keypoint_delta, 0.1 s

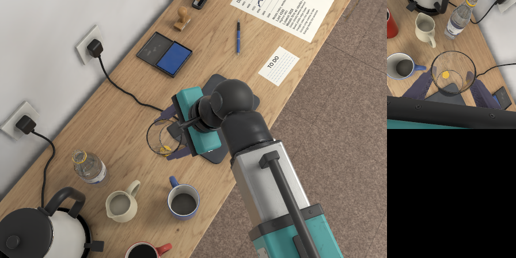R -46 790 283, -46 89 6, -35 -24 91, 77. Camera 978, 2 93 36, 100 -2 0

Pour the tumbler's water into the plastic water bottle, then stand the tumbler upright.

R541529512469466458468491441
